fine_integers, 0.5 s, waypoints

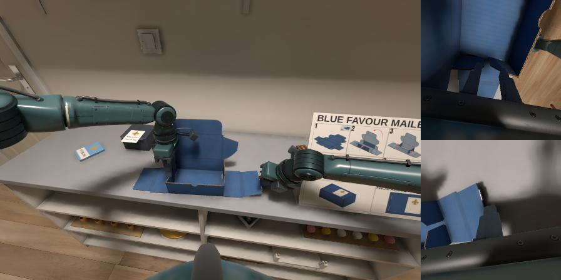R 457 -196 24, 42 23 -88, -16 -93 -32, 0. L 483 132 69, -12 2 -99, -99 9 12, 32. Base. Camera 113 -3 488, 79 -1 -62, -1 -100 0
45660,-19627,2385,-27804,3291,-5740,0,48319,13161,6865,20648,-22636,-1510,3188,0,0,0

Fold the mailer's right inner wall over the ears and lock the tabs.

46794,-16721,6964,-25423,2689,-5248,1207,48175,13378,5502,20670,-22569,-1624,3312,11,36,3
